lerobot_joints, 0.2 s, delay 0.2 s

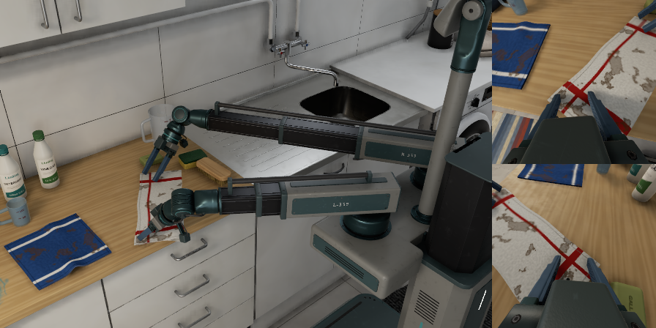R joints -35 236 236 38 -70 -67, 752 490 28, -6 67 -74, 100 9 0, 52. L joints 56 47 78 29 -60 -49, 494 647 24, 63 17 -76, 26 -96 0, 54. Torso joints 562. Camera -625 1175 1073, 65 -53 -55, -63 -78 0
{"right_j1.pos": -35.0, "right_j2.pos": 235.7, "right_j3.pos": 235.7, "right_j4.pos": 38.0, "right_j5.pos": -70.3, "right_j6.pos": -67.2, "right_grip.pos": 65, "left_j1.pos": 56.0, "left_j2.pos": 47.1, "left_j3.pos": 77.7, "left_j4.pos": 29.2, "left_j5.pos": -60.4, "left_j6.pos": -48.7, "left_grip.pos": 68, "t1.pos": 561.7}

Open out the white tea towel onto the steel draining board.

{"right_j1.pos": -35.0, "right_j2.pos": 235.8, "right_j3.pos": 235.8, "right_j4.pos": 38.0, "right_j5.pos": -70.3, "right_j6.pos": -67.1, "right_grip.pos": 65, "left_j1.pos": 55.8, "left_j2.pos": 47.1, "left_j3.pos": 77.7, "left_j4.pos": 28.6, "left_j5.pos": -60.6, "left_j6.pos": -48.2, "left_grip.pos": 68, "t1.pos": 561.7}
